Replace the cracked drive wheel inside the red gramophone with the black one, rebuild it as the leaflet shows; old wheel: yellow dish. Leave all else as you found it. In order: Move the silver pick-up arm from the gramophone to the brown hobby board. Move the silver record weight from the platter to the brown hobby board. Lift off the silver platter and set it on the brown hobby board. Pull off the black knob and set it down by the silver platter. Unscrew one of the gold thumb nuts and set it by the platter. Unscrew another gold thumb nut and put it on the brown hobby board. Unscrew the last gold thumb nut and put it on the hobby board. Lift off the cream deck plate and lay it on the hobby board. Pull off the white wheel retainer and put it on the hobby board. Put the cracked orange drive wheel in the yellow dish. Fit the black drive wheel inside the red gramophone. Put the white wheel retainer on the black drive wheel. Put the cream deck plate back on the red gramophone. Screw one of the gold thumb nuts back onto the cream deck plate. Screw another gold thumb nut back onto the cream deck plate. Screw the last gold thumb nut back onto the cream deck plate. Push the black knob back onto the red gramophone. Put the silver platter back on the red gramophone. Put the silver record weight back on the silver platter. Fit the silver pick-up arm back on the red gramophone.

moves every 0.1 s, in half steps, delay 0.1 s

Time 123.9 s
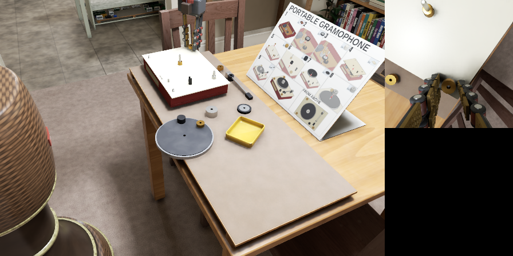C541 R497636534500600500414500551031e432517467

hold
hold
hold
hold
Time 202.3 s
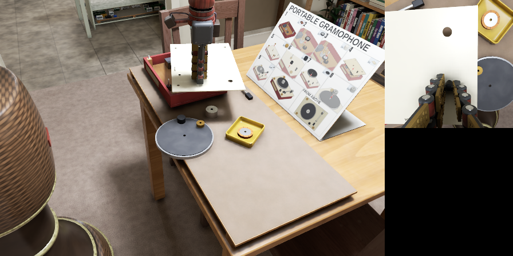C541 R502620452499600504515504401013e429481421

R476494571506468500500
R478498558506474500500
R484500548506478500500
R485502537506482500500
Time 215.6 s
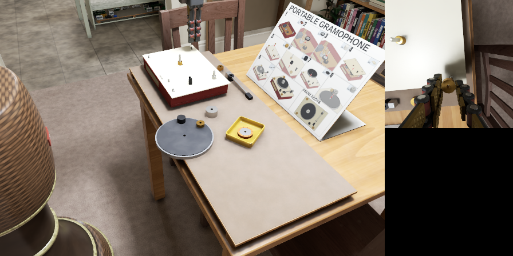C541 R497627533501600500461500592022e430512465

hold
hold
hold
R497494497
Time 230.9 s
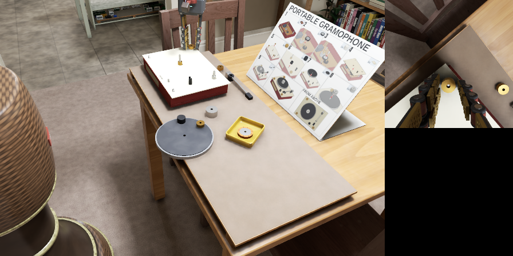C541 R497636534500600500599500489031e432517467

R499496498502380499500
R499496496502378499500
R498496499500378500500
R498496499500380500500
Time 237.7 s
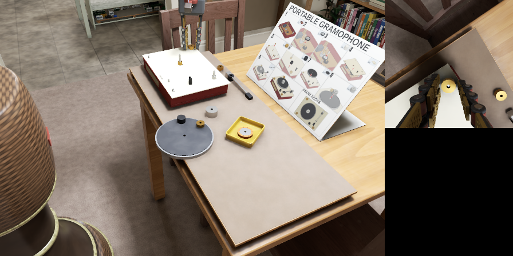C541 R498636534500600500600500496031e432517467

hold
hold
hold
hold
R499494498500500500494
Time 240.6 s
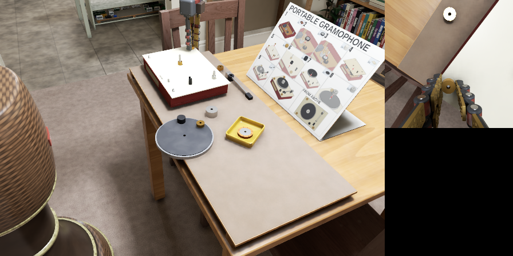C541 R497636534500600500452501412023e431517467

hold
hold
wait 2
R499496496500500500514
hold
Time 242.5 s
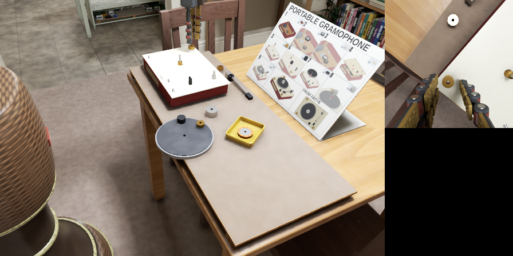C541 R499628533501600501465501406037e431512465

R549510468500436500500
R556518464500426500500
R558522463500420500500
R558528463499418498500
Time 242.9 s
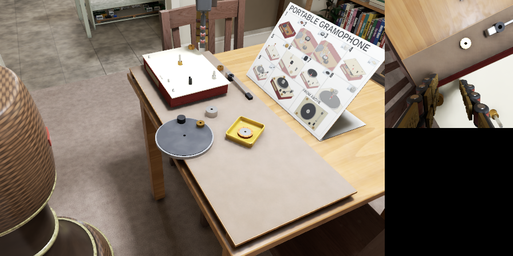C541 R509630527500600500510500401037e437518463

R555530464501422498500
R547526468502432499500
R536522474502444499500
R524516481499460498500
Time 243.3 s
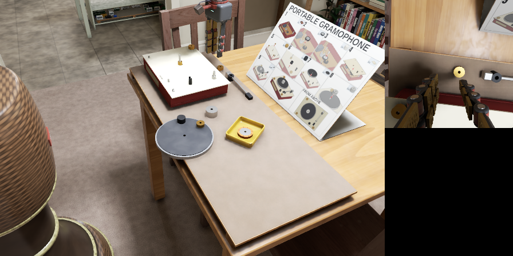C541 R522638520499600500565501424037e445530459

R513510488499474498500
R504502493499486498500
hold
hold
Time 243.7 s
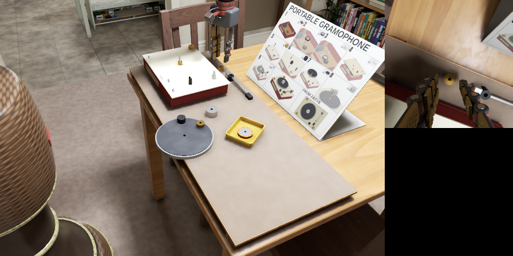C541 R525640518500600500578500437037e446533459

hold
hold
hold
R499498496
hold
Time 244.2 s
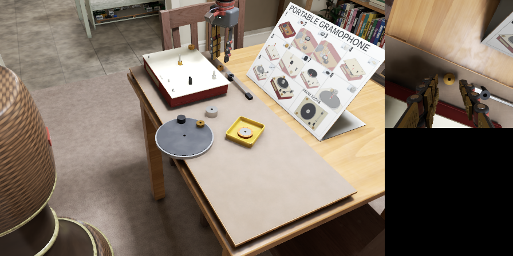C541 R525640518500600500577500437037e446533459

hold
hold
R497510497
R497524497
R496532495
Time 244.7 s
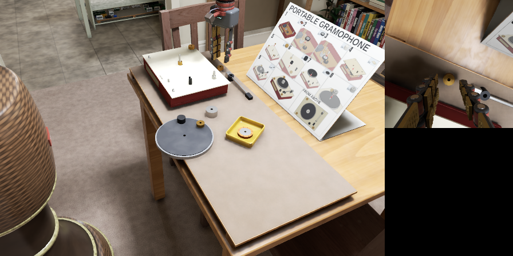C541 R526641518500600500577500437037e446533459

R499526496502500499500
R496524495
R497520497
R499510496
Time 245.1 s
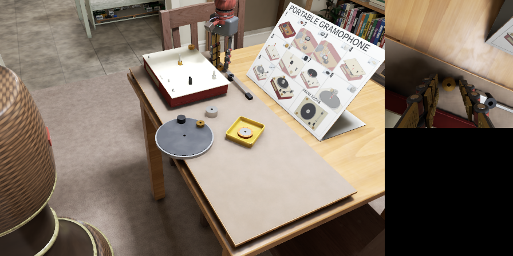C541 R525648518500600500577500437037e447538459

hold
hold
R497496497500500500479
hold
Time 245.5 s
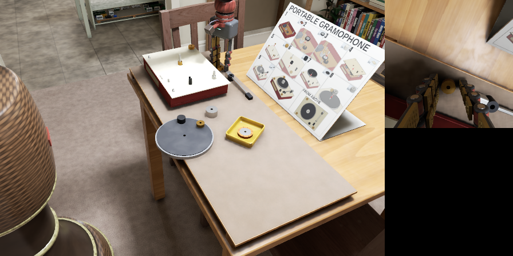C541 R526650518500600500577500437037e447539460

hold
R497494497
R497494497
hold
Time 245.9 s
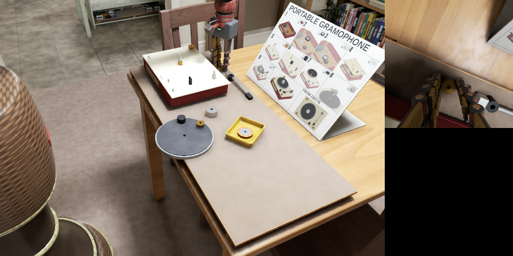C541 R526650518500600500577500437023e447539460

hold
hold
hold
R497496497500500500490
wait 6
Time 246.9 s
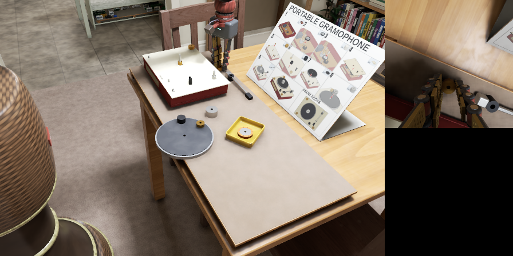C541 R526650518500600500577500437022e447540460

hold
hold
R497478497
R497458497
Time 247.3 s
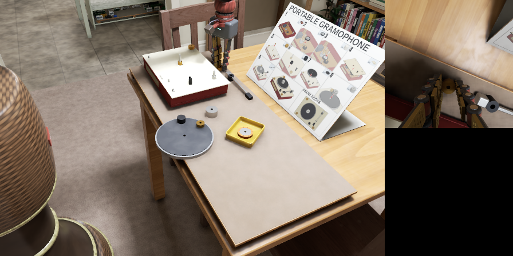C541 R525650518500600500577500437022e447540460

R499440496502498499500
R495436495500494500500
R486444495500478500500
R472458497500458500500
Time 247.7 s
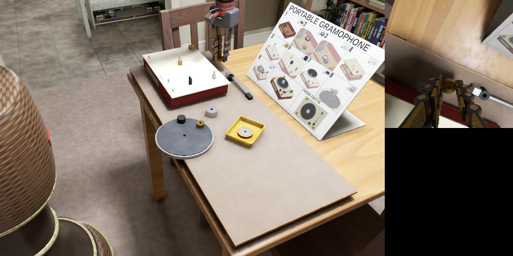C541 R525639518500600501580500440022e446532459

R455468496500442500500
R441470497500430500500
R428472495500418500500
R422476494500412500500
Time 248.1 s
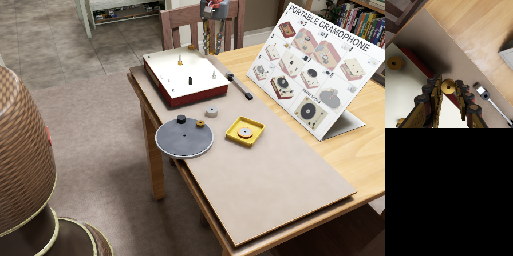C541 R515633517501600501598500481022e441519458

R419480493498410501500
R418482495499410502500
R418484495499410502500
R418486495501410502500
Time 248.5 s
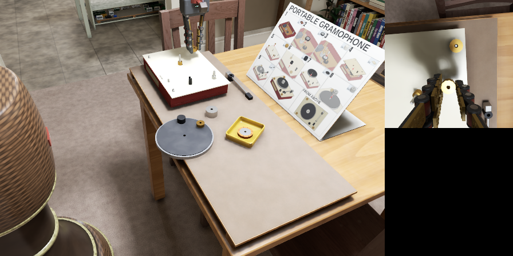C541 R496629516500600500585500553022e430502457

R418488495500410500500
R417488493500410500500
R417490493500408500500
R417492493501408502500
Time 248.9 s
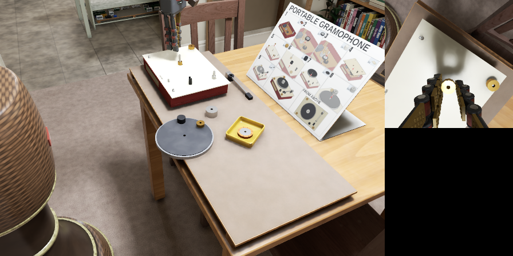C541 R478628516501600501533499594022e420493456

R420492495501410502500
R422492496501414502500
R431494496500424500500
R443496495500438500500
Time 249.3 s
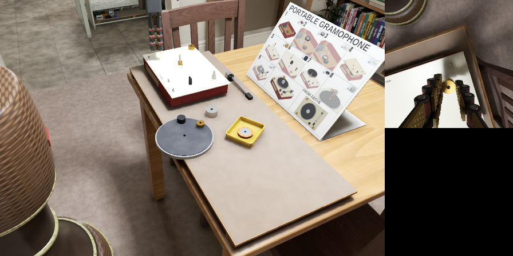C541 R463627515500600501478499597022e413488456

R459498495498456501500
R472500497499470502500
R487500497501484502500
hold
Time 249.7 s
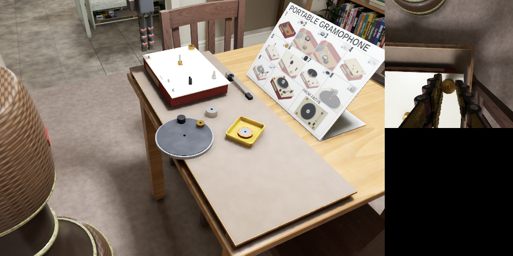C541 R456628515500600500449500586022e409485456

hold
hold
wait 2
R504508501
R511518501
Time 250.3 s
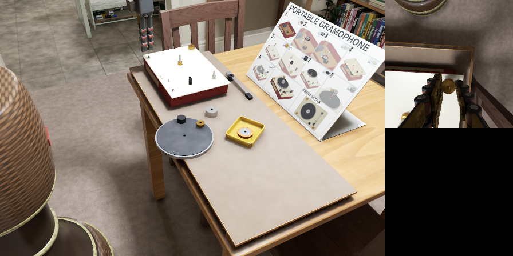C541 R456628515500600500449500586022e409486456

R509524502
R504518501
R499508498
hold
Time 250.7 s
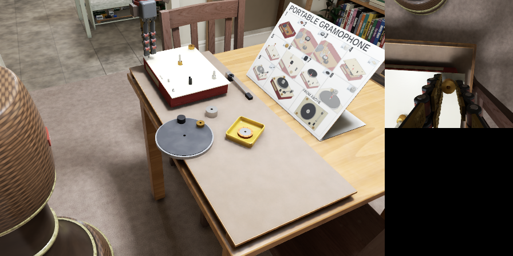C541 R457633516500600500449500586022e411489458

hold
R499496496
hold
hold
R499496498
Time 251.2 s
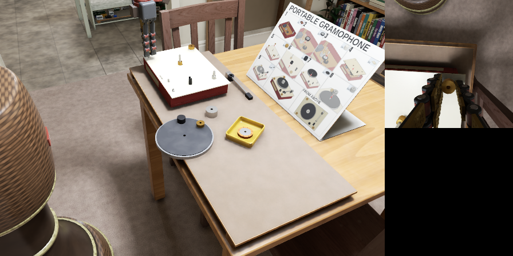C541 R457633515500600500449500586022e411489458

R501496498
hold
R499496498
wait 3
R497500497
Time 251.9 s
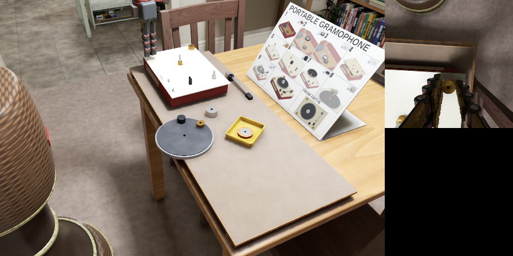C541 R458633516500600500449500586022e411489458

R497502497
R499506498
R499506498
R499506498
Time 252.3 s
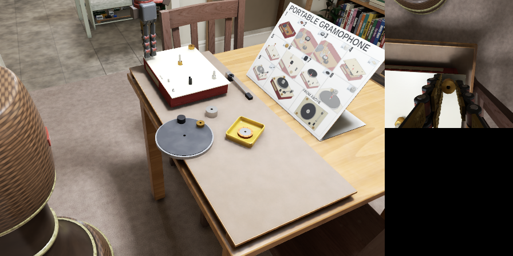C541 R457634516500600500449500586022e411490458

R499502498
R499500496
R499496496
hold
hold
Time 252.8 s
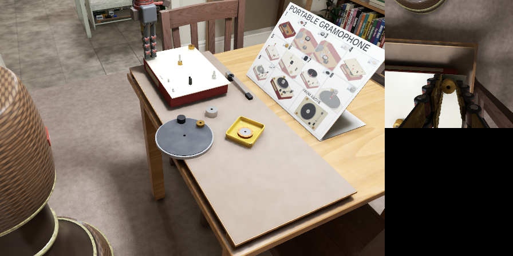C541 R458636516500600500449500586022e412491459

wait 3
R499496496500548500500
R499496498500596500500
R499496498500618500500
R499496498500618500500
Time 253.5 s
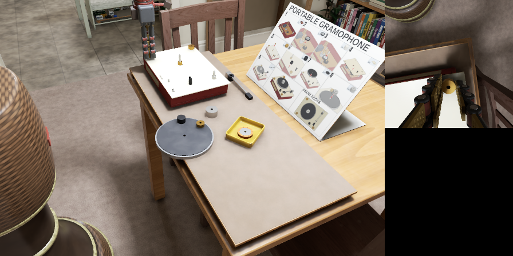C541 R458636516500600500481500598022e412491459

R499496498500618500500
R499496496500618500500
R501496496500618500500
R501496496500618500500
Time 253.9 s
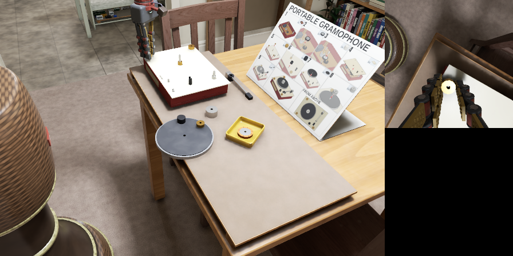C541 R458636516500600501571499571022e412491459

R501496496500620500500
R499496496501620502500
R499496496501618502500
R499496496498618501500
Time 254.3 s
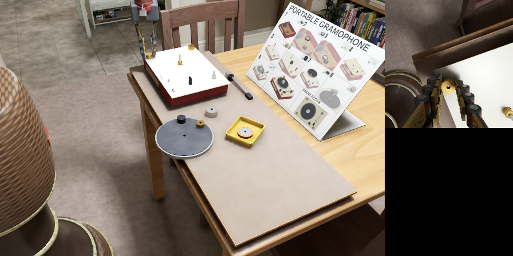C541 R458636515500600501600500491022e412490459

R499496496498618501500
R499496496501620502500
R499496496500620500500
R499496496500618500500
